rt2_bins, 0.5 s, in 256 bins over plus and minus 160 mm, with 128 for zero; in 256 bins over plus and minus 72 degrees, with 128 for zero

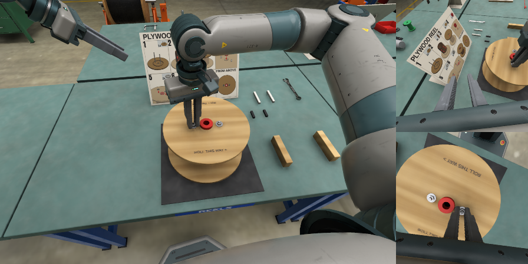R 486 -100 1023, 0 0 -100, -10 99 0, 12. L 689 72 1170, 20 -64 -74, -95 -30 0, 29. Base. Camera 128 -19 1448, 59 -16 -79, -26 -97 0

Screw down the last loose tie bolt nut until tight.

0 128 128 128 128 128 28 255 128 128 128 128 128 128 198 128 128 128
